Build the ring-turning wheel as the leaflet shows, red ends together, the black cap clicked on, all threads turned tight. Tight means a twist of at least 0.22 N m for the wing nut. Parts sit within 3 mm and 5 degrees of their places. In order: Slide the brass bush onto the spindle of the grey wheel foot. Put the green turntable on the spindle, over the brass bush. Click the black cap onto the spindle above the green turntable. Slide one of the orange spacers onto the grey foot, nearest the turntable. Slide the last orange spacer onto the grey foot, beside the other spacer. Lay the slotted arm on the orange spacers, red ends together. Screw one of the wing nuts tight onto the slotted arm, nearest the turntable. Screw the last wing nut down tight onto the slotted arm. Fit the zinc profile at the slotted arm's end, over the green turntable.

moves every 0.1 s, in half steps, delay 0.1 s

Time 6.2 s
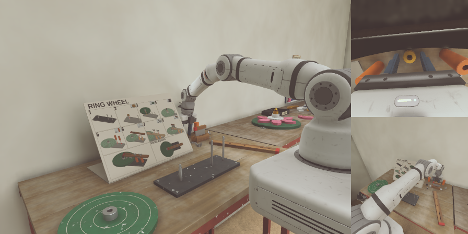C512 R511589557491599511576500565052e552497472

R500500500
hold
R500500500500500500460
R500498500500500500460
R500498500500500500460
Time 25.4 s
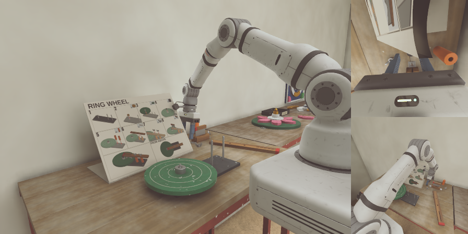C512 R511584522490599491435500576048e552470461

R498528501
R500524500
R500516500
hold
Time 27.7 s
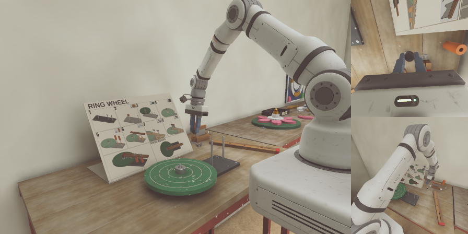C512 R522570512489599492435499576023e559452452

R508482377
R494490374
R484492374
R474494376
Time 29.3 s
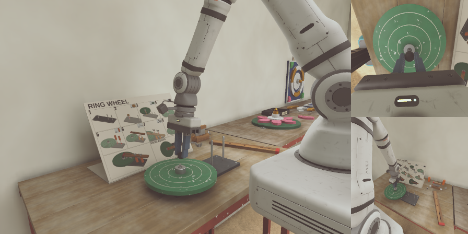C512 R500569425489599491435500576023e546430408

R500510500
hold
hold
hold
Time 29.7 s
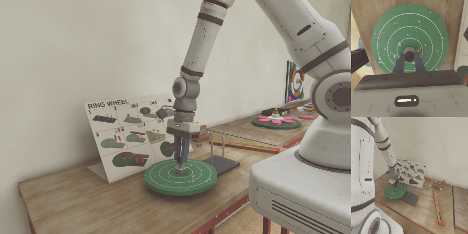C512 R500571425489599491435500576023e545431408

R500504500
R500508500
R498512501
R498514501
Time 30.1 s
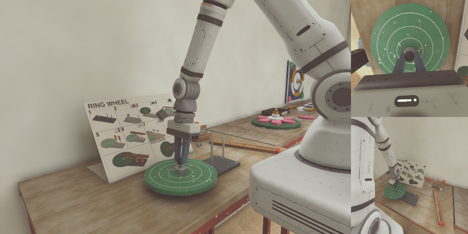C512 R500572425489599491435500576023e544432409

R500514500
R500514500
R502514499
R500514500
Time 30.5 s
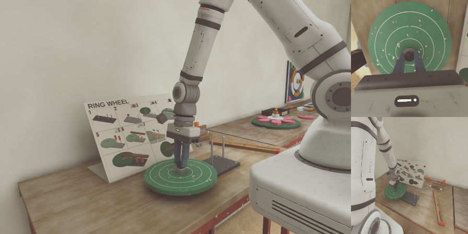C512 R500575425489599491435500576023e542433410

R500514500
R500518500
hold
hold
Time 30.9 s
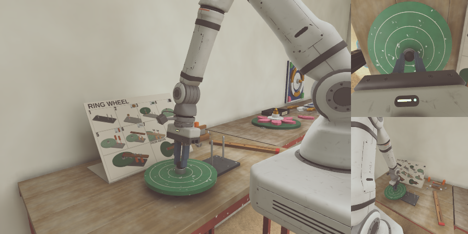C512 R500575425488599491435499576023e542434410

R500508500
R502502499
R502500499
hold
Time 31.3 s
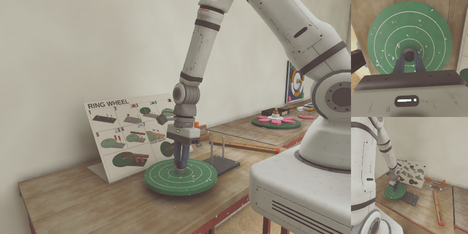C512 R500575425489599491435500576023e542434410

hold
R500498500
hold
R500496500
hold
hold
R500500500
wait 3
R500500500500500500525
hold
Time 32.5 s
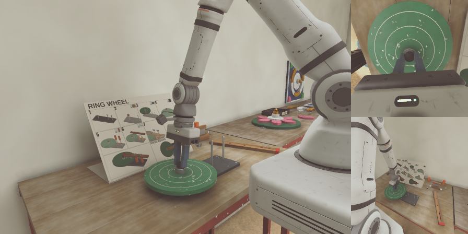C512 R500575425489599491435500576023e542434410

hold
hold
hold
hold
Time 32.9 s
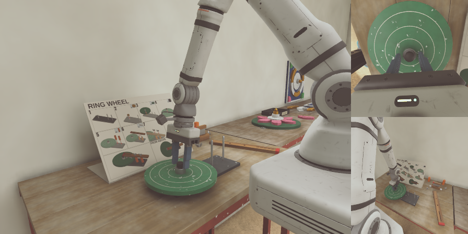C512 R500575425489599491435500576048e542434410

R500492500
R500474500
R504458512
R512452541
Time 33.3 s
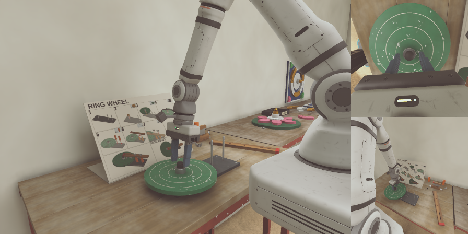C512 R500571426489599491435500576048e545431409

R517458576
R521470605498504501500
R524482620497510502500
R526486626495518506500
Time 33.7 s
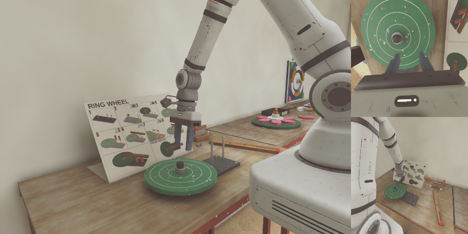C512 R504564445488599490437500578048e552430416

R526486626494526509500
R526486626494530512500
R524486627494530512500
R524486627495530513500
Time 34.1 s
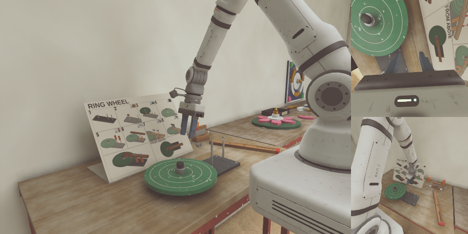C512 R509561471479597488453501588048e558434429

R524486627495530513500
R524486627496530512500
R521486630496530512500
R518486629498530514500
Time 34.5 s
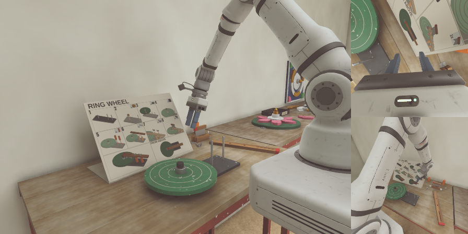C512 R514558497468594490472501596048e564440441

R514486630498530514500
R507486630499528513500
R490494627500522510500
R463510617500514507500
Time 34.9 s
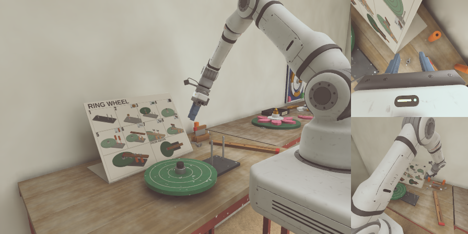C512 R516556523458591496491501600048e567450453

R438526596501508504500
R426540562
R430542533
R446534514
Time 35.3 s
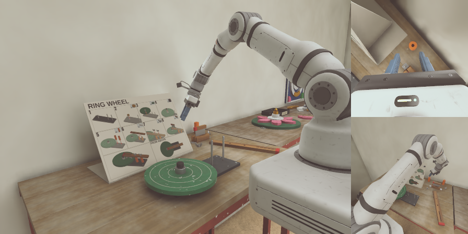C512 R503563537457590497494501600048e560466463

R465522506
R484510502
R494502499
hold
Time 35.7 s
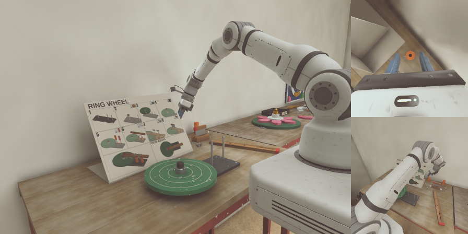C512 R498566538456590497494500600048e557470464

hold
R498514501
R497528502
R496542501
R496544501
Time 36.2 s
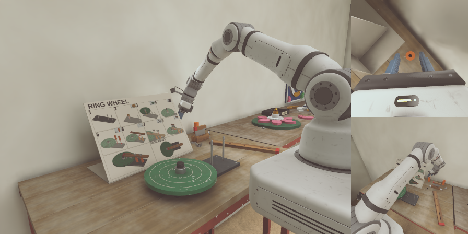C512 R498569539456590497494500600048e556473465

R499538498
R500530500
R500524500
R500522500
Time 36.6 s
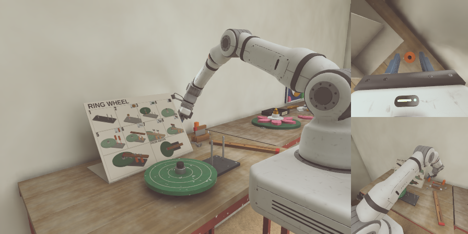C512 R498577539456590497494500600048e555477467

R500514500
hold
hold
hold
